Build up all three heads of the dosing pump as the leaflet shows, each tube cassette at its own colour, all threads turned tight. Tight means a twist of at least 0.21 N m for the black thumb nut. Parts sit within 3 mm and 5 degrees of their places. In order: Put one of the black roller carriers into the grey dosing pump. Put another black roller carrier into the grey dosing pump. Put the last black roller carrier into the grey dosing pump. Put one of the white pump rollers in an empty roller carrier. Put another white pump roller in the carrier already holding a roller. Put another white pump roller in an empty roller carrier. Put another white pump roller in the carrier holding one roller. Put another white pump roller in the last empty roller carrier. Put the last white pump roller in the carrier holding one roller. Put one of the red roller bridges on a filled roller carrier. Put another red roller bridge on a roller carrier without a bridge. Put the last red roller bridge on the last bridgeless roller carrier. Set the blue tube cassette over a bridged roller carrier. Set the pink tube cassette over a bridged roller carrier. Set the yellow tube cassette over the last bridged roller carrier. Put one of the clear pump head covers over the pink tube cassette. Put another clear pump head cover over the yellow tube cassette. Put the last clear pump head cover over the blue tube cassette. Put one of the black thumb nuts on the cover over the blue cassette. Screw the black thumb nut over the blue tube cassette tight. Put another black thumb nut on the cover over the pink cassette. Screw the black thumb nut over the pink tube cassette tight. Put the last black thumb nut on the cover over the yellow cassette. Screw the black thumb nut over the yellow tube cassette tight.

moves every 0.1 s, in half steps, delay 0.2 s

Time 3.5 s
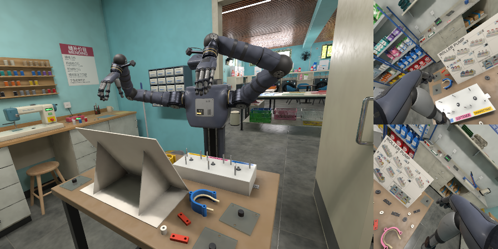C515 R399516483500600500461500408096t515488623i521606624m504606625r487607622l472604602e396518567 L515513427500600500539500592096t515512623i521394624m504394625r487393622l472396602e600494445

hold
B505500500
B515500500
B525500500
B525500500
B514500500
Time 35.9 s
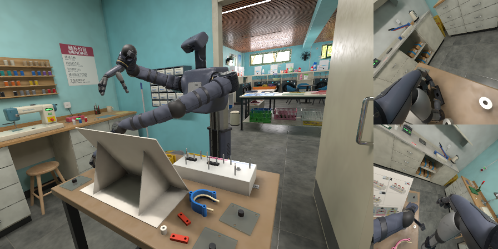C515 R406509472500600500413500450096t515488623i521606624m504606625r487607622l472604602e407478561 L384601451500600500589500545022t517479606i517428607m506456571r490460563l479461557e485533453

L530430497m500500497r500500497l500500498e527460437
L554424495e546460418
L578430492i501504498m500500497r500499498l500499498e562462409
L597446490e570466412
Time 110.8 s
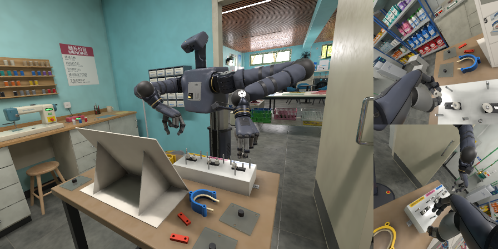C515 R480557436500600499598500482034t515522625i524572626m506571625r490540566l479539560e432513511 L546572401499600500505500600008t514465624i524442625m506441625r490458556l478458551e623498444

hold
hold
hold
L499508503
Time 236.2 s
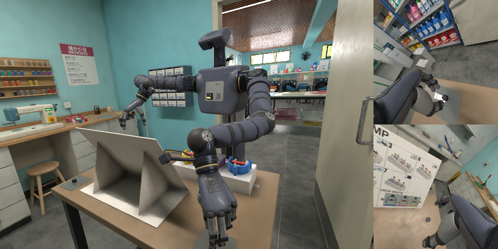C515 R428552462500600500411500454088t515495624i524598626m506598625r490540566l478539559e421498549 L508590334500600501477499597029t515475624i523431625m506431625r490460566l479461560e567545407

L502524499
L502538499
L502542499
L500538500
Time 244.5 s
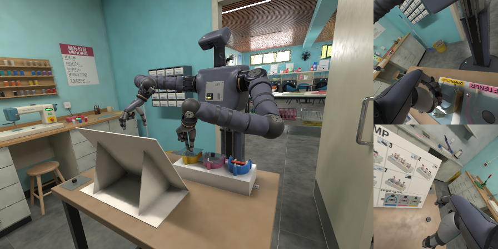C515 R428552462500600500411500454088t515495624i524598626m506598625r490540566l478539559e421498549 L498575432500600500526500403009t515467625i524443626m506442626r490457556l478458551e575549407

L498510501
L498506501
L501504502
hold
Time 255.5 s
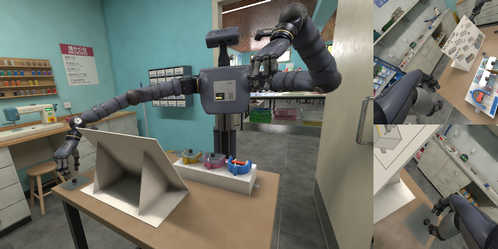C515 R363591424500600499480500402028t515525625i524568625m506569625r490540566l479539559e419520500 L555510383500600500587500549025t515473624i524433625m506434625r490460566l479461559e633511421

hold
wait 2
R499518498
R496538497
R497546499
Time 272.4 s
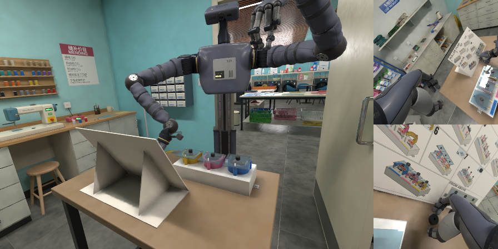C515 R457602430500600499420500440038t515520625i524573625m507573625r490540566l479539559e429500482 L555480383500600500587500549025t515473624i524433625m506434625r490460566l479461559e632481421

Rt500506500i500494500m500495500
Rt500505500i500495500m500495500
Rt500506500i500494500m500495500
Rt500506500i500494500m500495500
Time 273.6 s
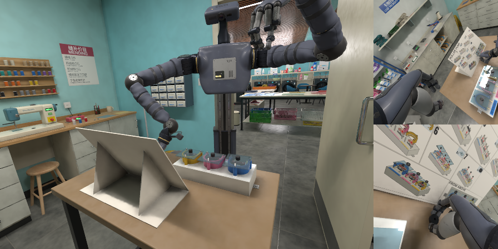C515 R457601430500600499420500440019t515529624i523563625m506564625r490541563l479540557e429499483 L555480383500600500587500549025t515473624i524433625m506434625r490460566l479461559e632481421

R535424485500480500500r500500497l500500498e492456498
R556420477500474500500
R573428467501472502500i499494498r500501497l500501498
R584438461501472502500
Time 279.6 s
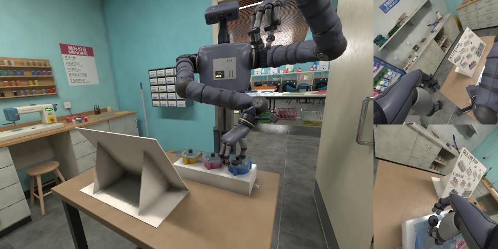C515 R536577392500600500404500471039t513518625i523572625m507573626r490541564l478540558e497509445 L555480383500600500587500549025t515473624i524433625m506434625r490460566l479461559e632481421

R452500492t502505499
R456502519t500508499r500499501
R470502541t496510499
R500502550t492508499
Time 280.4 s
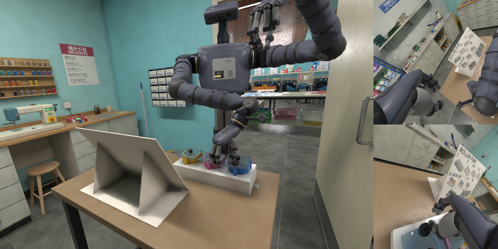C515 R533577396500600500404500472023t510534622i523572625m507573626r490540566l479540559e491511446 L554480384500600500587500549025t515473624i524433625m506434625r490460566l479461559e632481421

R506502449t502486502
R472502461t507493501e494486494
R449502487t510500501
R449500519t510506501 L491498500
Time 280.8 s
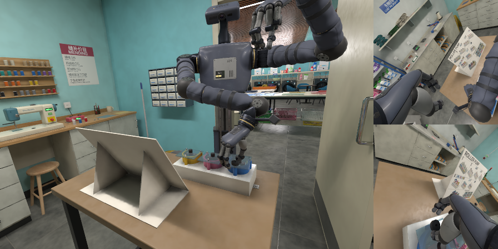C515 R534577389500600500404500470049t508509624i523572625m507573626r490540566l479540559e497509445 L557480383500600500587500550025t515473624i524433625m506434625r490460566l479461559e633481421

R463502541t506515500
R491502546t498522499
R514504538t494527499 L495500503
R527502512t493529498
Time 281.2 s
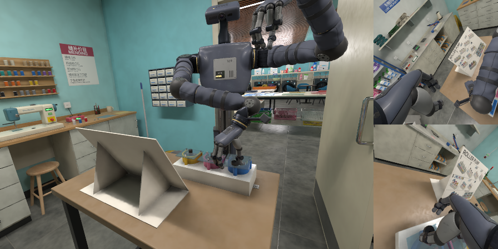C515 R531577394501600500404500471055t526502624i523572625m507573626r490540566l479540559e490510445 L556480383500600500587500550025t515473624i524433625m506434625r490460566l479461559e633481421

R532502483t493524497
R515502460t494518497 L499500498
R491500450t498514497
R466500462t505512498e491486496
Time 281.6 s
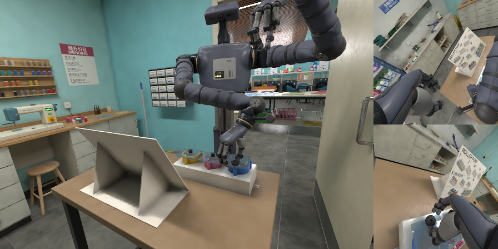C515 R537577393500600501404500470035t507522624i523572625m507573626r490540566l479540559e497511445 L555480384500600500587500549025t515473624i524433625m506434625r490460566l479461559e632481421

R446500484t507516498
R442502515t503517497
R462502543
R501500547t499495501
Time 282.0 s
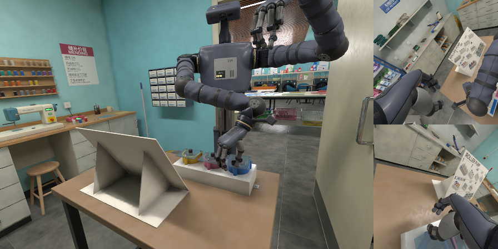C515 R529577390499600500404500471024t516533623i523572625m507573626r490540566l479540559e492509445 L556481382500600500587500550025t515473624i524433625m506434625r490460566l479461559e633481421

R534498534t499488502
R551500506t500487502
R548500479 L509502495
R523502458t503491502 L503502496
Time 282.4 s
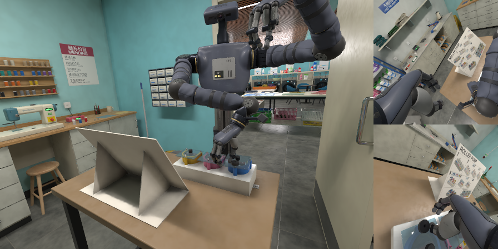C515 R533577397499600500404499471029t512528623i523572625m507573626r490540566l479540559e492511446 L555480384500600500587500549025t515473624i524433625m506434625r490460566l479461559e632481421

R491502450t505494501
R464502467t504498501e490488494
R451500493e460490497 L494500501
R457498521t501503500
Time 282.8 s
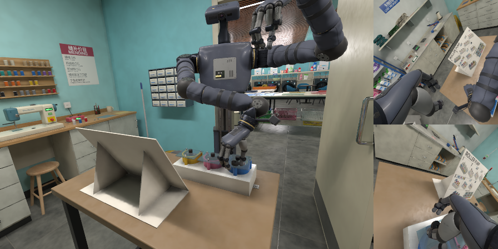C515 R534578389500600500404500471041t516516625i523572625m507573626r490540566l479540559e497509445 L556480383500600500587500550025t515473624i524433625m506434625r490460566l479461559e633481421

R474500544t497507499
R503502551t494508499
R529502545t487503500
R550504521t486493502
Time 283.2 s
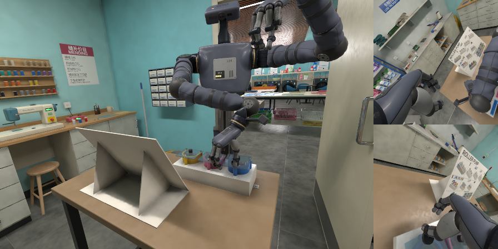C515 R528577393499600499404499472029t529529623i523572625m507573626r490540566l479540559e489510445 L555481382500600500587500550025t515473624i524433625m506434625r490460566l479461559e632481421

R555504493t485485503
R539506467t488477504 L511500499
R519506455t494470505 L512502493
R493506467t501465506
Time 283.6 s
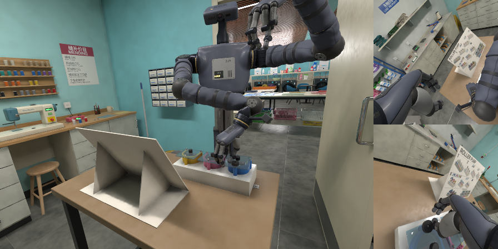C515 R533577392499600500404499472015t503542618i523572625m507573626r490540566l479540559e496510445 L554480384500600500587500549025t515473624i524433625m506434625r490460566l479461559e632481421

R478504489t507464506e474494498
R477506521t509465504
R490508544t509471502
R516510550t509475501 L501498502
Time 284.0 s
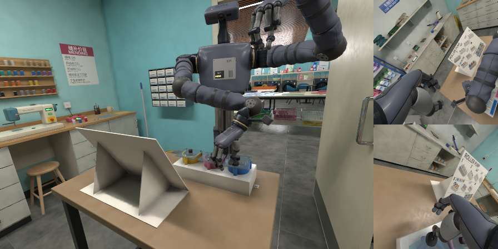C515 R528576389499600500404499471034t509523623i523572625m507573626r490540566l479540559e491509445 L556480383500600500587500550025t515473624i524433625m506434625r490460566l479461559e633481421

R544510542t505477500 L501498502
R559506511
R550502484t504498500
R529500482t498516501
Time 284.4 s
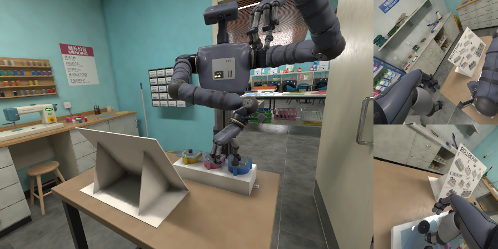C515 R535577396500600500404500471058t518500624i523572625m507573626r490540566l479540559e492511446 L556480384500600500587500550025t515473624i524433625m506434625r490460566l479461559e632481421

Rt497520500
R496500500t497516500
Rt499508499
hold
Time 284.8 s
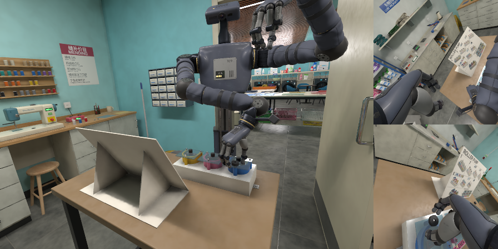C515 R537578394499600500404500471040t515518625i523572625m507573626r490540566l479540559e497511445 L555480383500600500587500550025t515473624i524433625m506434625r490460566l479461559e632481421

R502500499t500502500
R498500496t500501500
R491498480
R481498465
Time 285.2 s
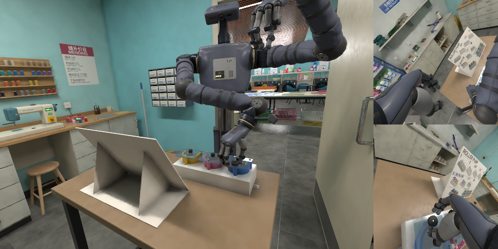C515 R537578394499600500404499471036t515521624i523572625m507573626r490540566l479540559e497511445 L556480383500600500587500549025t515473624i524433625m506434625r490460566l479461559e632481421

R467498473e488488495
R455500493t502506500e462490498
R457500517t499509499
R471502539t495512499
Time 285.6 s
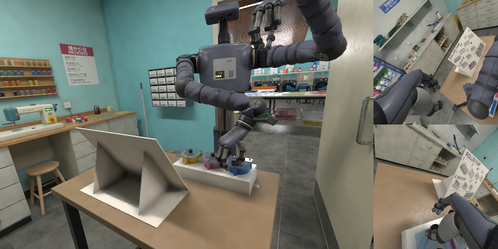C515 R531577389500600499404500471044t522513625i523572625m507573626r490540566l479540559e494509445 L556480383500600500587500550025t515473624i524433625m506434625r490460566l479461559e632481421

R497502549t492511499
R523502547t485506499
R545502519t487496501
R551502488t488490501
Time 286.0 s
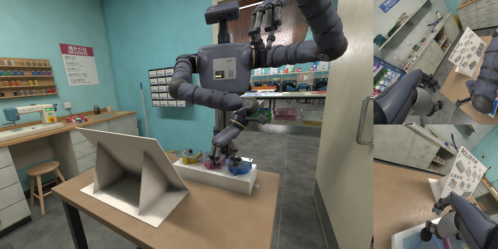C515 R529577396500600500404500472023t520534622i523572625m507573626r490540566l479540559e489510446 L554480383500600500587500549025t515473624i524433625m506434625r490460566l479461559e632481421

R533502464t494485502 L511502496
R508502452t500482503
R480500463t510485504
R458500482t517496503
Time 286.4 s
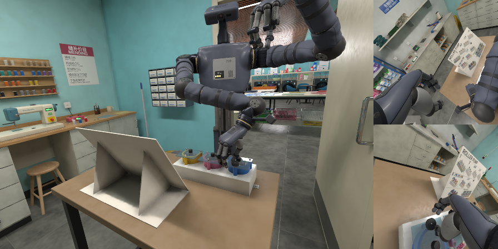C515 R535577391500600501404500470043t496515622i523572625m507573626r490540566l479540559e497510445 L556480384500600500587500549025t515473624i524433625m506434625r490460566l479461559e632481421

R456502511t519506502e454496503
R466502530t519516502 L490502499
R489504534t516523501
R515504524t512526499
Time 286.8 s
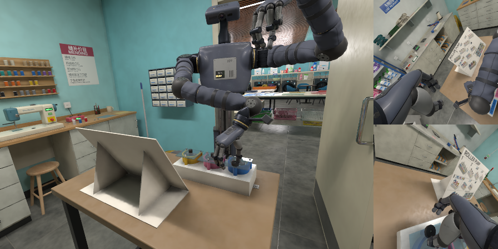C515 R530577394500600500405500470056t511501624i523572625m507573626r490540566l479540559e490510445 L556480384500600500587500550025t515473624i524433625m506434625r490460566l479461559e633481421

R532504501t509524498
R536502478t506519497 L503500496
R516500459
R491502450
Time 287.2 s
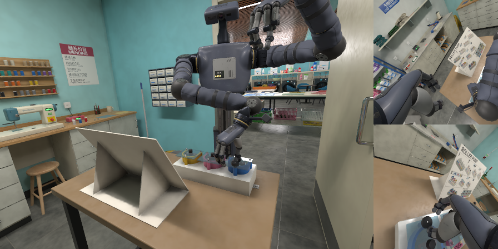C515 R536577395500600500405500470035t516523624i523572625m507573626r490540566l479540559e495511446 L555480384500600500587500549025t515473624i524433625m506434625r490460566l479461559e632481421

R463502466
R451500490t500508499
R460498519t495495502e453496501
R481498540t493490502
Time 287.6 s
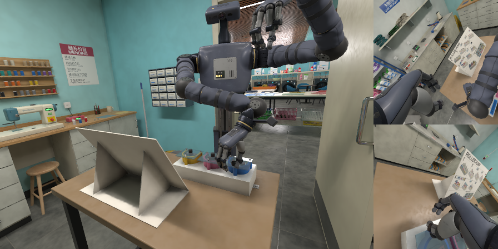C515 R530578389500600500404500471025t523532622i523572625m507573626r490540566l479540559e494510445 L556480383500600500587500549025t515473624i524433625m506434625r490460566l479461559e632481421

R510498543t494490502
R535502531t496492501
R549502505t497490501
R546502480t500489501
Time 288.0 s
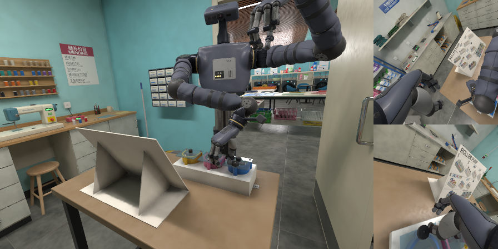C515 R531578397500600500404500471029t514528624i523572625m507573626r490540566l479540559e489511446 L555480383500600500587500549025t515473624i524433625m506434625r490460566l479461559e632481421

R524500460t503490501
R496500455t505495501 L504500498
R469500472t504499500 L499500498
R455500493t503503500e463492500
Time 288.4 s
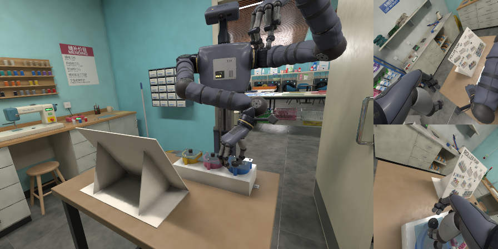C515 R535578390499600500404500471043t513515625i523572625m507573626r490540566l479540559e498510445 L556480383500600500587500550025t515473624i524433625m506434625r490460566l479461559e632481421

R459500520t501506500
R472500540t497511499
R500502546t494512499 L497500504
R522502540t485514499
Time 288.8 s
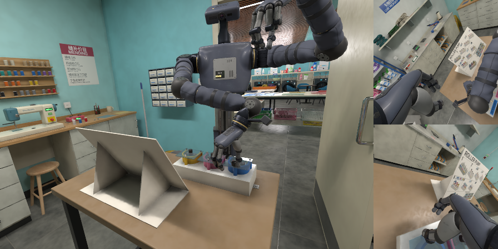C515 R529577392500600499404500471046t531511625i523572625m507573626r490540566l479540559e490510445 L556480383500600500587500550025t515473624i524433625m506434625r490460566l479461559e632481421

R536502524t478512500
R536502503t474506500
R519502485t474500500
R496500475t477499499
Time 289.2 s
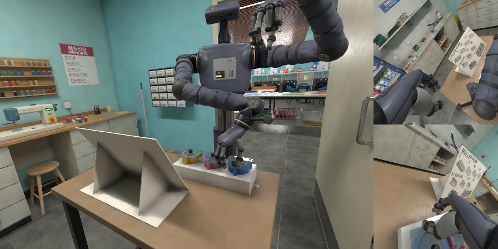C515 R536578392500600500404500472031t525526624i523572625m507573626r490540566l479540559e495511445 L555481383500600500587500549025t515473624i524433625m506434625r490460566l479461559e632481421

R469502481t480500498
R452502496e461494499
R453502523e446496502
R467502548t486510497
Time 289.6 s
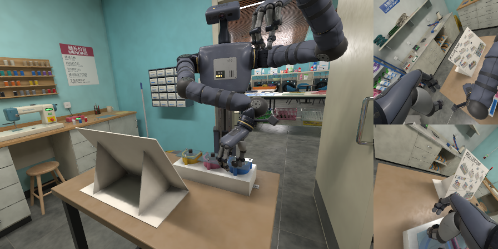C515 R531577388500600499404500472041t517516625i523572625m507573626r490540566l479540559e495509445 L556481383500600500587500550025t515473624i524433625m506434625r490460566l479461559e632481421

R494502556t481511497
R517504552t477511498
R533504535t472508498
R536504517t469501498
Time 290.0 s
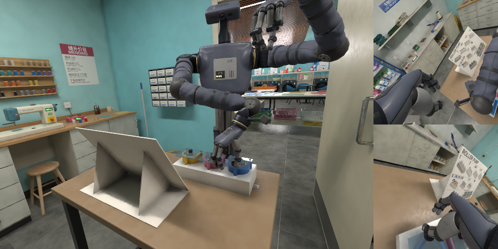C515 R531577392500600498404500473031t532526623i523572625m507573626r490540566l479540559e491510445 L556481381500600501587500550025t515473624i524433625m506434625r490460566l479461559e632481421

R528502514t469494499
Rt470488499
R509502520t469486499 L502496508
Rt469488498
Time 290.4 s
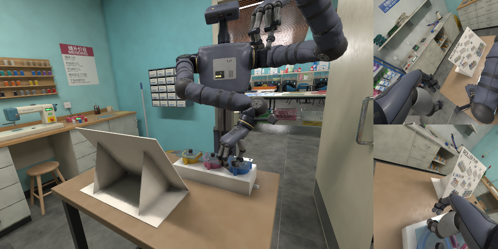C515 R537578392500600499404500472032t518525624i523572625m507573626r490540566l479540559e497510445 L556481382500600500587500549025t515473624i524433625m506434625r490460566l479461559e632481421

Rt484497497 L498496508
Rt510499502
Rt516500503
R503504496t517501503
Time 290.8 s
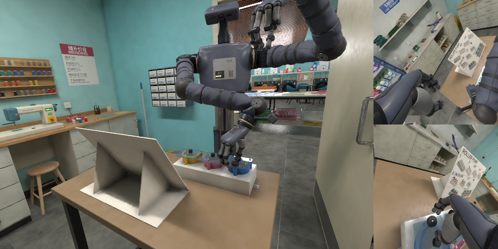C515 R536577395500600500404500471037t496520621i523572625m507573626r490540566l479540559e497511445 L555480384500600500587500549025t515473624i524433625m506434625r490460566l479461559e632481421

R503504496t511502501
Rt508501501
Rt508501501
R497504499 L495500498
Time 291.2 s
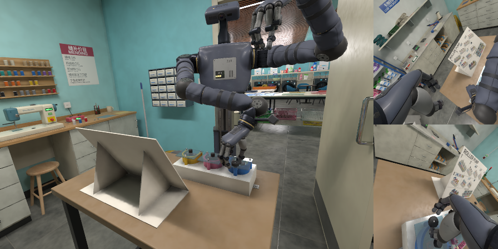C515 R537578394500600500404500471037t513520624i523572625m507573626r490540566l479540559e497511445 L556480384500600500587500549025t515473624i524433625m506434625r490460566l479461559e632481421

Rt505502500
hold
R499504498 L502500499
R497502495t504502500
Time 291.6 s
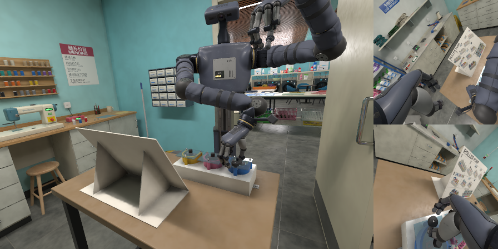C515 R536578394500600500404500471037t515521625i523572625m507573626r490540566l479540559e497511445 L555480383500600500587500550025t515473624i524433625m506434625r490460566l479461559e632481421

R491502480
R483504464t502502500
R468504470
R454504491t502506499
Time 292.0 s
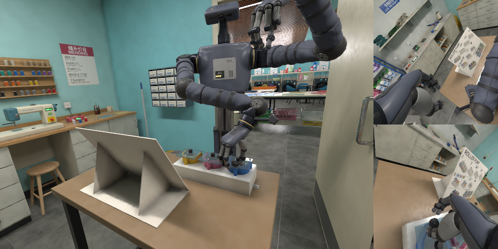C515 R535578390500600500404500470040t516518625i523572625m507573626r490540566l479540559e498510445 L556480384500600500587500549025t515473624i524433625m506434625r490460566l479461559e632481421

R459504518t500506499e454498503
R473504538t497508499
R502502545
R529502541t491498501
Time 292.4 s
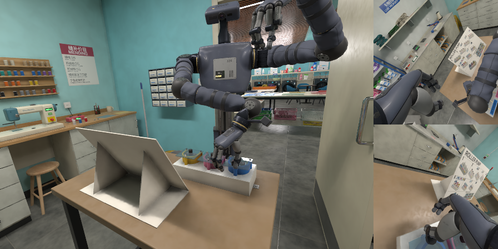C515 R528578391500600499404500471031t525526623i523572625m507573626r490540566l479540559e490510445 L555480383500600500587500549025t515473624i524433625m506434625r490460566l479461559e632481421

R548502517t489492502
R553504492t486484503
R539504472t488475504 L509500500
R519504464t492467506
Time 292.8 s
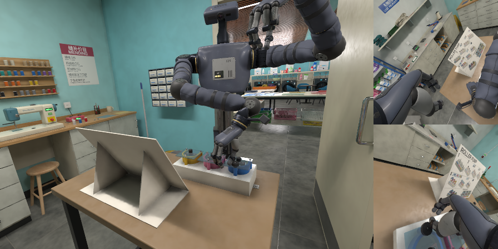C515 R532578393499600500404499472012t513546618i523572625m507573626r490540566l479540559e494511446 L554480383500600500587500549025t515473624i524433625m506434625r490460566l479461559e632481421

R494506476t497462506
R478508494t503462505
R478510519t507464504e461500503
R490510540t508469502
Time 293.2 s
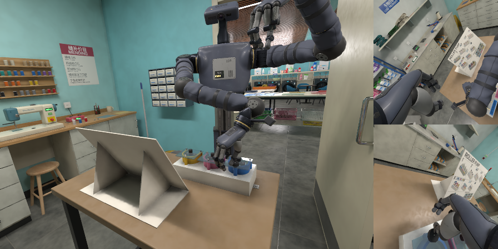C515 R529577389499600500404499471032t507525623i523572625m507573626r490540566l479540559e494510445 L555480383500600500587500549025t515473624i524433625m506434625r490460566l479461559e633481421

R517512548t506473501
R542512543t500475499
R560512522t494474499 L506498503
R565512499t491468500
